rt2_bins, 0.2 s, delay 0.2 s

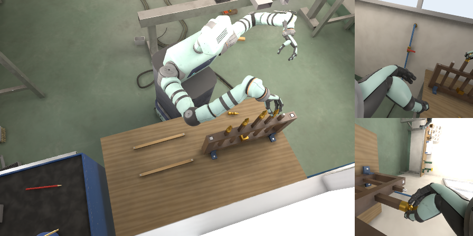R 632 13 330, 71 -11 -69, 14 99 -1, 16, tips 11 24 105, 19 52 104, 4 52 103. L 409 386 254, 23 -84 -50, -97 -26 0, 56, tips 13 -5 104, 18 -74 106, 4 -74 105. Base. Camera 710 -614 1224, -33 26 -91, 60 80 1

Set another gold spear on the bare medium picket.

0 125 128 131 128 128 128 192 128 126 128 128 130 128 128 130 128 132 101 108 130 119 110 137 128 129 128 128 128 128 128 129 128 128 128 128
